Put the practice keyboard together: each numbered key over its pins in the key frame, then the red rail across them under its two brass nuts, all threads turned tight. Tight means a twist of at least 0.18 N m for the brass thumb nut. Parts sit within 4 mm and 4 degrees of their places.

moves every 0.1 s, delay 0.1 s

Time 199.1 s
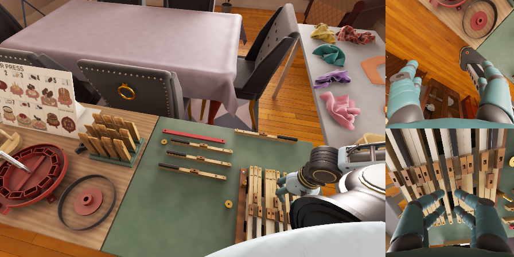C552 R573655307500600500412501547016t518484631i519516631m481516631r481484631e618544283 L378588257500600500591500542112t519566631i519434631m481434631r481566631e383552183

R432499527500537501500
R433499526500539501500
R435499526501539501500
R435500525501540500500
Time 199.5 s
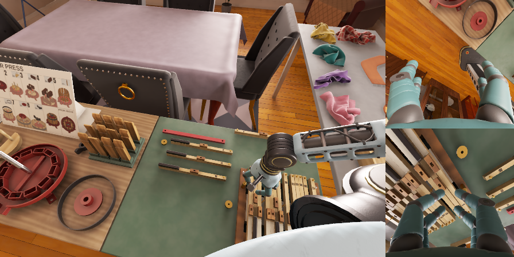C552 R549655316500600499441501580017t518484631i519517631m481516631r481483631e610557299 L378588257500600500591500542112t519566631i519434631m481434631r481566631e383552183

R435499526501539500500
R434500525500539500500e452528543
R432499526501538501500
R432501526501536500500
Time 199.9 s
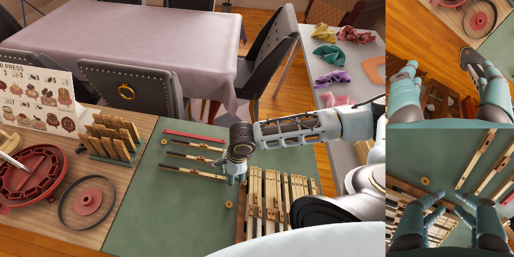C552 R526655325501600499483501599017t518484631i519517631m481516631r481483631e594567314 L378588256500600500591500542112t519566631i519434631m481434631r481566631e383552182

R436506525501531501500
R443513522501525501500
R457521517501518501500
R472526510501512501500
